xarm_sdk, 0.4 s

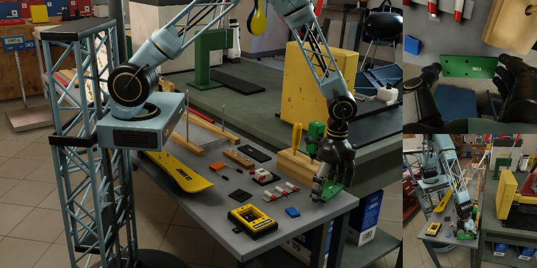R 696 -6 55, 0 0 -100, 58 82 0, 124, tips 0 -77 176, 30 70 178, 0 71 178, -30 70 178. Base. Camera 473 -1163 722, -15 90 -40, 99 17 0
arm.set_servo_cartesian([695.5, -5.6, 54.9, 180.0, -0.3, 144.6])
arm.set_gripper_position(692)
arm.move_thumb(0.0, -76.5, 175.8)
arm.move_index(30.3, 70.4, 177.9)
arm.move_middle(0.0, 70.7, 177.7)
arm.move_ring(-30.3, 70.1, 177.5)
base.move(0.0, 0.0, 0.0)

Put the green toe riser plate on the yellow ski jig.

arm.set_servo_cartesian([695.3, -5.4, 78.6, 180.1, -0.4, 144.6])
arm.set_gripper_position(610)
arm.move_thumb(0.0, -57.2, 177.6)
arm.move_index(30.3, 59.9, 178.9)
arm.move_middle(0.0, 60.3, 178.8)
arm.move_ring(-30.3, 59.7, 178.6)
